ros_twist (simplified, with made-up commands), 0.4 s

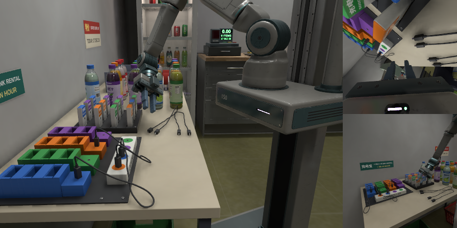R 426 -159 102, 24 74 -63, -83 -18 -53, 25. Base. Camera 707 685 357, -38 -87 -30, -92 40 0

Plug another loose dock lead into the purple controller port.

twist: {linear: {x: -0.044, y: -0.020, z: -0.025}, angular: {x: 0.16, y: 0.41, z: -0.57}}
gripper: {position: 0.025}
cmd_vel: {linear: {x: 0.000, y: 0.000}, angular: {z: 0.000}}
